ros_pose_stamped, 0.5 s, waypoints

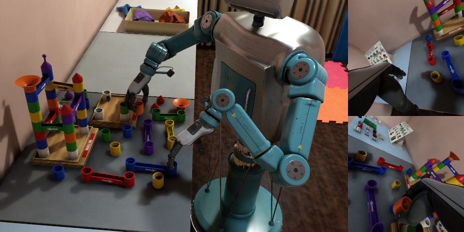R 443 -215 881, 0 0 -100, 98 19 0, 31, tips 15 22 124, 22 68 125, 4 67 125. L 462 167 916, 0 0 -100, -100 0 0, 96, tips 15 12 123, 21 -106 124, 4 -106 125. Base. Camera 960 863 1663, -44 -69 -57, -86 51 4
right_pose: {position: {x: 0.4432, y: -0.2154, z: 0.8812}, orientation: {x: -0.635, y: -0.772, z: 0.001, w: 0.002}}
right_gripper: {position: 0.0306}
right_thumb: {thumb_x: 0.0152, thumb_y: 0.0219, thumb_z: 0.1243}
right_index: {index_x: 0.0217, index_y: 0.0679, index_z: 0.1252}
right_middle: {middle_x: 0.0042, middle_y: 0.0670, middle_z: 0.1254}
left_pose: {position: {x: 0.4618, y: 0.1668, z: 0.9163}, orientation: {x: 0.707, y: -0.707, z: 0.001, w: 0.000}}
left_gripper: {position: 0.0960}
left_thumb: {thumb_x: 0.0152, thumb_y: 0.0120, thumb_z: 0.1231}
left_index: {index_x: 0.0212, index_y: -0.1057, index_z: 0.1242}
left_middle: {middle_x: 0.0041, middle_y: -0.1062, middle_z: 0.1253}
base: {forward: 0.0000, left: 0.0000, turn_left: 0.000}

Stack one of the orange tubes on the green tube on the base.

right_pose: {position: {x: 0.4621, y: -0.3034, z: 0.8952}, orientation: {x: -0.642, y: -0.767, z: 0.001, w: 0.003}}
right_gripper: {position: 0.0157}
right_thumb: {thumb_x: 0.0163, thumb_y: 0.0366, thumb_z: 0.1214}
right_index: {index_x: 0.0204, index_y: 0.0582, index_z: 0.1232}
right_middle: {middle_x: 0.0045, middle_y: 0.0615, middle_z: 0.1241}
left_pose: {position: {x: 0.4618, y: 0.1668, z: 0.9164}, orientation: {x: 0.707, y: -0.707, z: 0.001, w: 0.000}}
base: {forward: -0.0001, left: 0.0000, turn_left: 0.000}
